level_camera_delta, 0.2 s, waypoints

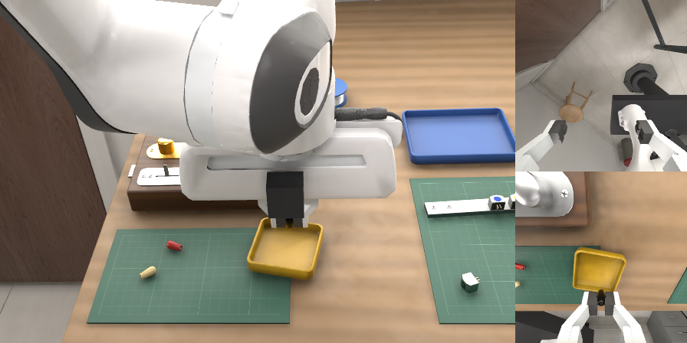R 1 426 449, 0 100 0, 100 0 -6, 8. L -695 154 844, 0 100 0, 75 0 -66, 80. Camera 488, -5 63 77, 100 7 0

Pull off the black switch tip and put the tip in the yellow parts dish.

R502510495500499500492 L500500500
